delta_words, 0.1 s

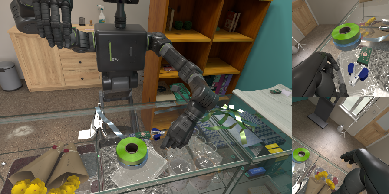R -196 139 472, 0 100 0, 26 0 -96, 96, tips 15 -12 123, 21 106 124, 4 106 125, -13 107 122, -28 104 102. L 113 508 460, -29 94 17, 49 0 87, 22, tips 17 -21 106, 17 -72 107, 6 -44 68, -9 -40 60, -21 -40 54. Camera 504, 4 56 83, 100 -8 0

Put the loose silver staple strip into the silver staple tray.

R right 0 L up 4 close 15t500497499i500505499m500500497r500500499l500500499
